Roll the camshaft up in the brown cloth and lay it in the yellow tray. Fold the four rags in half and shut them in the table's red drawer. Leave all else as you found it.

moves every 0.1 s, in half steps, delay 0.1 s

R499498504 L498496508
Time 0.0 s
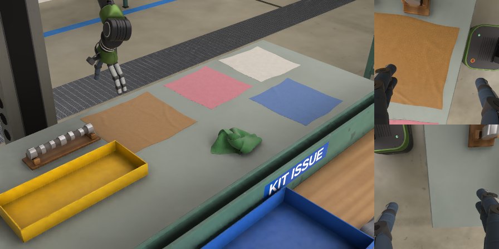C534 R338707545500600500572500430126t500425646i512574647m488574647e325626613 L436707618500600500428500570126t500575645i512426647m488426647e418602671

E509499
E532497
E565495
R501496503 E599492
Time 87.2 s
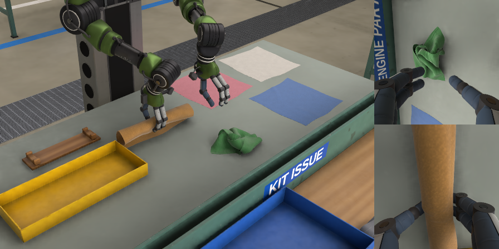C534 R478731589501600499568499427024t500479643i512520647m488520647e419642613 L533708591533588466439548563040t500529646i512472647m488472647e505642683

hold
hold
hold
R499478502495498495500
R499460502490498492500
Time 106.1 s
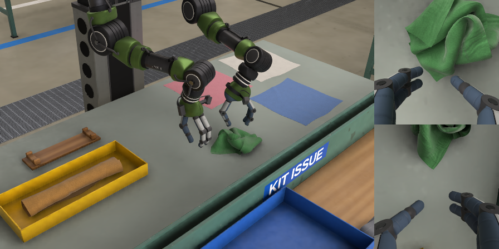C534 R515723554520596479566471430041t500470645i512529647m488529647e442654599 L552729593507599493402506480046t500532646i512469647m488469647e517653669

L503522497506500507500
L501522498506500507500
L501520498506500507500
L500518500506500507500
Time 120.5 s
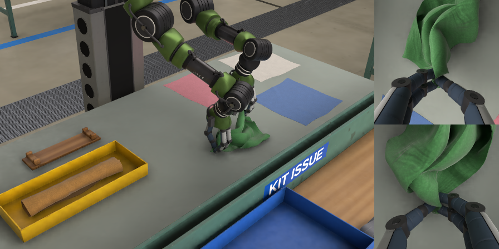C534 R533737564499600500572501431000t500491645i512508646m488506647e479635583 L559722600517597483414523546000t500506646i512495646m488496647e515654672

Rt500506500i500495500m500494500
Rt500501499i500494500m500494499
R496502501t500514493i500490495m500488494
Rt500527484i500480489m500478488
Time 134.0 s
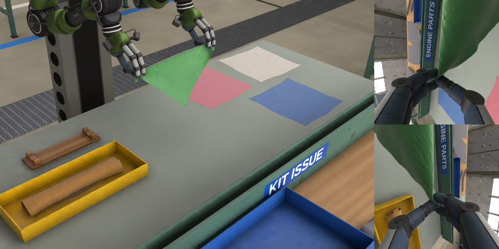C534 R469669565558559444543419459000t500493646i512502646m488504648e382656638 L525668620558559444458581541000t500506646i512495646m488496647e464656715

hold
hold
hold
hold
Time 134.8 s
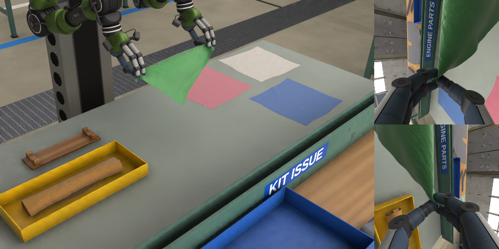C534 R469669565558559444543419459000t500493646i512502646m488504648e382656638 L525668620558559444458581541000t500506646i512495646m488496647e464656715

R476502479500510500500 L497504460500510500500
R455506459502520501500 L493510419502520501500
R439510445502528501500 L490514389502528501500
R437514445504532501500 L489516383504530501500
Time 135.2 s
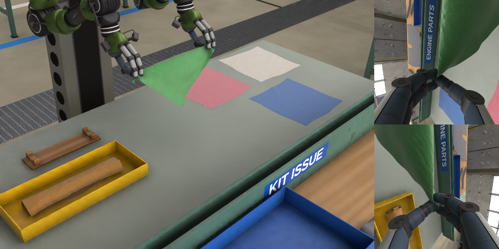C534 R466669562556559442541419457000t500493646i512502646m488504648e382656639 L525669615556559441460581543000t500506646i512495646m488496647e466656711

R437516453504532501500 L490516387504532501500
R440518465502532501500 L489516396504532501500
R443520475502532501500 L489518404503532503500
R448520482502532501500 L491518410503532503500
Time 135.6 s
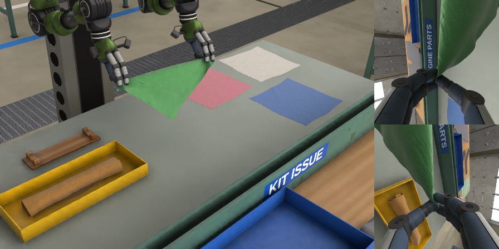C534 R456672553544561435533421449000t500493646i512502646m488504648e382655640 L523672596545561434468579552000t500506646i512495646m488496647e472655698

R452520489502532501500 L492520414503532503500
R457522492503532503500 L493522417502532501500
R461524499503532503500 L494524423502532501500
R465524506504532501500 L495524429502532501500
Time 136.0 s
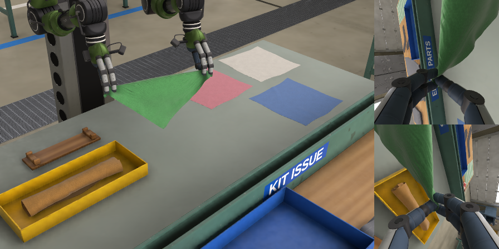C534 R448676551531563429524422442000t500493646i512502646m488504647e381655642 L521676581531563429476578558000t500506646i512495646m488496647e476652686

R468524514504532501500 L496524433504532501500
R472526521504532501500 L496524439504530501500
R477526526502532501500 L497524443504530501500
R482526529502532501500 L498526447503530503500
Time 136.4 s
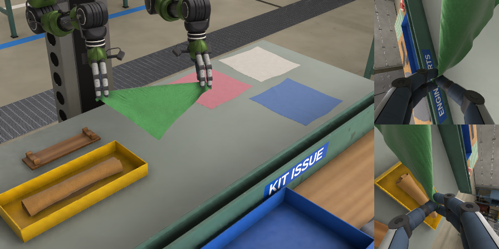C534 R442680552517565426514424437000t500493646i512502646m488504647e379655643 L520680569517565426487576563000t500506646i512495646m488496647e480648677

R488528534502532501500 L501526451503532503500
R492528537504530501500 L502528456502530501500
R496530534504522501500 L503528477504522501500
R499532529506512501500 L500532498506512501500
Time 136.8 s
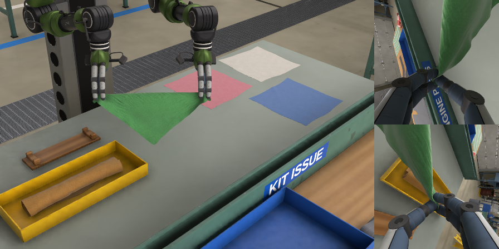C534 R440685557503566425502425434000t500493646i512503646m488504647e376655644 L520685560503566425497575566000t500506646i512495646m488496647e484643669

R499536529506504501500 L499534521
R498538535506500501500 L498538535506500499500
R498538542506500501500 L500538543506500499500
R499536548506500499500 L501534545506500499500
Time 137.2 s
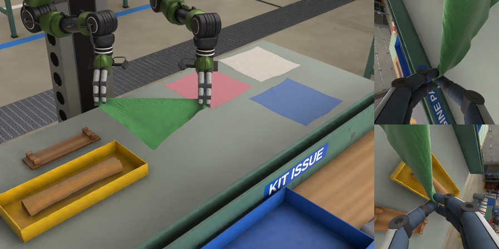C534 R439691561499569427499427431000t500494646i512503647m488504647e374654645 L520691561499569427501573569000t500506646i512495646m488496647e485643668

R499532548506500499500 L501530547506500501500
R499528549506500499500 L499528549506500501500
R498524552506500501500 L500524553506500501500
R499522556506500501500 L499522556506500501500
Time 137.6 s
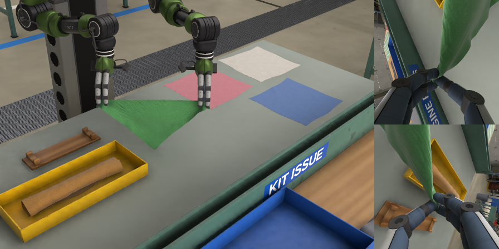C534 R439697569499571429499429429000t500494646i512503647m488504647e370653646 L520696568499571430501570571000t500506646i512495646m488496647e484646673

R500522560506500501500 L500522560506500501500
R498524562506500501500 L500524562506500499500
R499532564508500500500 L501532566506500499500
R497540566510500500500 L502540567508500500500
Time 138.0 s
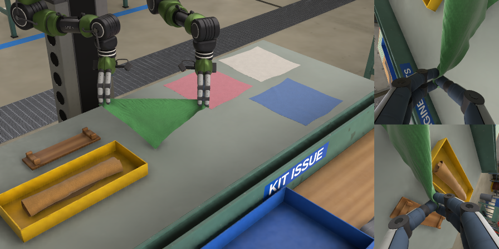C534 R440700578499573432499432427000t500494646i512503647m488504647e365652647 L520701577499574432501568574000t500506646i512495646m488496647e482649680

R500548570510500500500 L500548570510500500500
R501554574510500500500 L499554572510500500500
R499556572510500500500 L499556572510500500500
R498556570510500500500 L500556570510500500500
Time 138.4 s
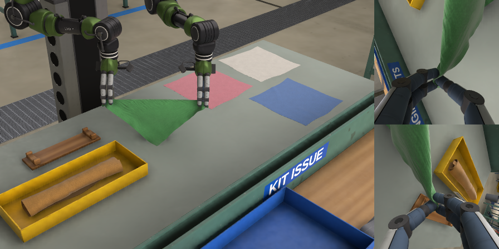C534 R440708589499577436499436423000t500494646i512503647m488504647e361651645 L520708589499577436501564577000t500506646i512495646m488496647e479651687

R499554564512500499500 L499554566510500500500
R498552560512498499500 L500550560510500500500
R499550556512498499500 L501550557510500500500
R498548554510500500500 L500548553510500500500
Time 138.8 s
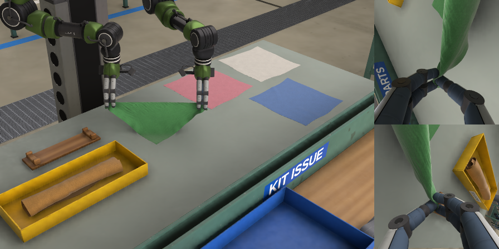C534 R440717600499580440499440420000t500494646i512503647m488504647e358651642 L520717600499580441501559580000t500506646i512495646m488496647e477653693

R498548552510500500500 L500548551512500499500
R499544549512500499500 L499544548512500499500
R499542548512500499500 L501540545510500500500
R498538544512500499500 L499536546510500500500
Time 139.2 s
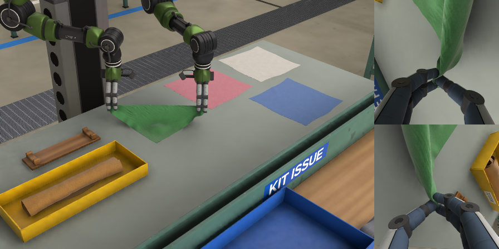C534 R440725609499584445499445416000t500494646i512503647m488504647e357651639 L521725608500584446501554584000t500506646i512495646m488496647e476654696

R500532543512500499500 L501532545510500500500
R500528541512500499500 L500528541512500499500
R499524539512500499500 L499524539512500499500
R498522535512500499500 L500522535512500499500
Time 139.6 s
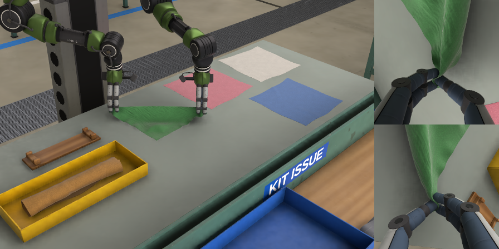C534 R440731616499587451499451413000t500494646i512503647m488504648e358651637 L521731615500587451501549587000t500506646i512495646m488496647e475654698

R498514525 L500514525508500500500
hold
hold
hold
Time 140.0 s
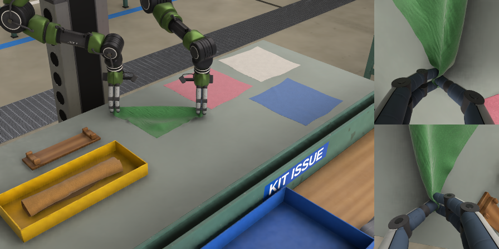C534 R440734621499589455499455411000t500494646i512503647m488504648e358651636 L521734620500590456501544590000t500506645i512495646m488496647e475654698

L499498502
hold
Rt500529481i500479487m500476486 Lt500471481i500521488m500524486
R500500500t500512491i500494494m500492493 L500500502t500488492i500507495m500508494
R500502500t500491498i500513499m500511498 L500502502t500509499i500489500m500489499
Rt500483500i500518500m500517499 Lt500517500i500483500m500483499
R499502502t500481502i500520502m500519501 Lt500520501i500482501m500481500
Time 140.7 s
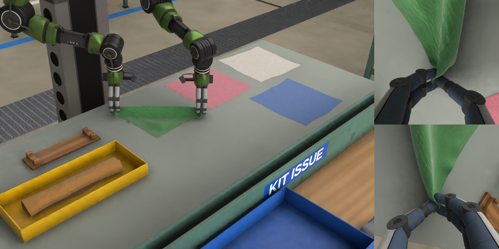C534 R440735621499590456499456410000t500493643i512505645m488506645e358651636 L521735620500590456501544590000t500506644i512493645m488494646e475654698

Rt500488502i500512501m500511501 L498500500t500512501i500489501m500489501
Rt500496501i500504501 Lt500504501i500496501
Lm500500501
R492498502i500499500m500499500 L505498503i500501500m500501500
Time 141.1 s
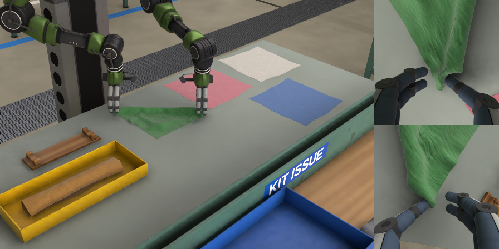C534 R440735621499590456499456410028t500478645i512523647m488523646e358651636 L521735620500590456501544590029t500522645i512477647m488477647e475654698

R480494501 L519494502
R466486502 L533486500
R455476501 L541476500
R455466502 L539466501
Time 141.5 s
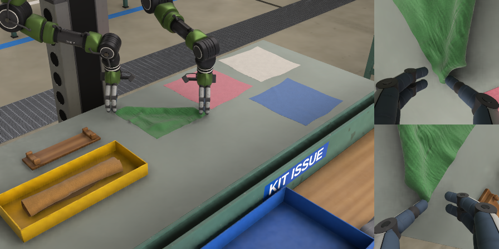C534 R437734621499590456499456410028t500476646i512522647m488522646e356650636 L524734620500590456501544590028t500523646i512478647m488478647e476654698

R463458501 L529458501
R474450502t500501500 L519448502
R482440500500500500500 L511438502
R488444501 L506444501
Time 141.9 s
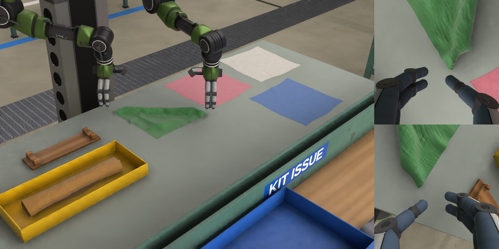C534 R431728621500590456499456410028t500476646i512522647m488522646e348647637 L529728620500590456501544590029t500523646i512478647m488478647e478654696

R494462501 L502462501
hold
hold
hold
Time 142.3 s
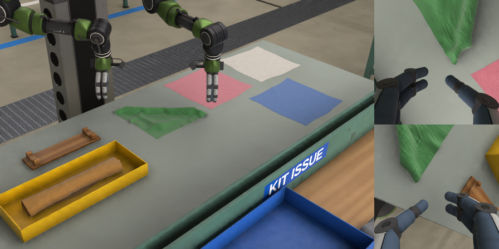C534 R430721621500590456499456410027t500477646i512522647m488522646e346646638 L530721620500590456501544590029t500523646i512478647m488478647e477654697

hold
R494492483500492500500t500494500i500506500m500506500 L483494490502486501500
R489484464498482500500 L468490477502470501500
R486478450498476499500t500495500 L456486469504458501500
R483476446498474499500 L453486466504454501500
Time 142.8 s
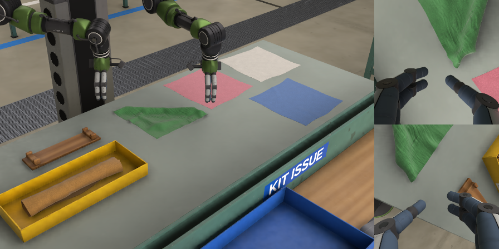C534 R430720618501590456502456410035t500473646i512526647m488525646e345646640 L528720618502590457495543590029t500523646i512478647m488478647e477654696

R485476446498474499500 L451488467504454501500
R485478448498472500500 L453490466502452501500
R486480450498472500500 L453490468502452501500
R486482450496472501500 L453492468503452503500
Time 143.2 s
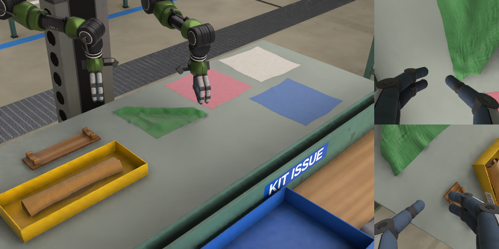C534 R427715608510589456517455412039t500471646i512528647m488528646e346644650 L519718612514591461468541585029t500523646i512478647m488478647e476654694

R486484452496474501500 L453492468505454503500
R488484451496474501500 L452494470505454503500
R489486453498474499500 L452496470505454503500
R489490455498474499500 L452498470503454503500
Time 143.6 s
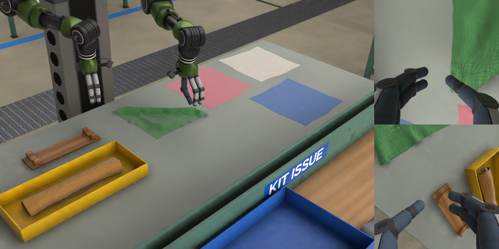C534 R425713601515589456529454416039t500471646i512528647m488528646e351645659 L513717607522592468448539576029t500523646i512478647m488478647e475653691

R490492457498476500500 L454498472501456506500
R492494457498480500500 L454500472500460510500
R494494458498482500500 L454500472499462513500
R492496459500484500500 L454502472499464515500
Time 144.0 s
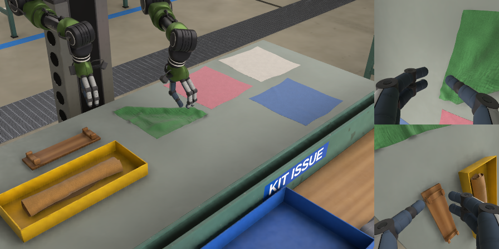C534 R424712592522588459541453422039t500471646i512528647m488528646e358646663 L505717602526593476428536559029t500523646i512478647m488478647e475652687

R495496460500484500500 L455504474499464515500
R493496461500486500500 L455506474499464515500
R493496463500486500500 L455508476499464515500
R493496463498486500500 L453508476497464515500
